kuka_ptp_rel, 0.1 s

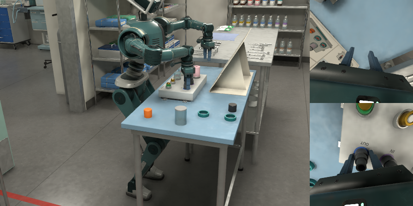R joints 90 48 -98 125 -95 83 -133, 360 -162 71, 1 0 -100, -50 87 0, 45. L joints 90 77 -89 124 -89 91 -88, 360 318 115, 0 -1 -100, -71 71 -1, 43. Torso joints 381. Base. Camera 886 -1916 728, -36 85 -38, 93 38 -3

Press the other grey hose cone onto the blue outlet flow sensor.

R: GRIP(47.4)
